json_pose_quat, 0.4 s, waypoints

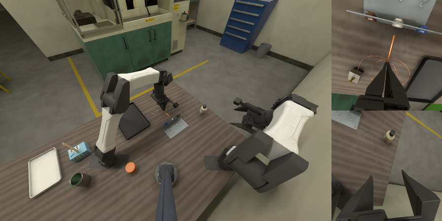R 245 -340 161, 48 15 -86, 84 -38 40, 75. L 368 23 55, 2 3 -100, -62 78 1, 4. Camera -86 1 638, 61 1 -80, 2 -100 0
{"right": {"position": [0.245, -0.340, 0.161], "rotation": [0.078, 0.792, 0.552, 0.249], "gripper": 0.075}, "left": {"position": [0.368, 0.023, 0.055], "rotation": [0.012, -0.331, 0.944, 0.011], "gripper": 0.004}}

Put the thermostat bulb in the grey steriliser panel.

{"right": {"rotation": [0.077, 0.792, 0.553, 0.249]}, "left": {"position": [0.368, 0.021, 0.055], "gripper": 0.000}}
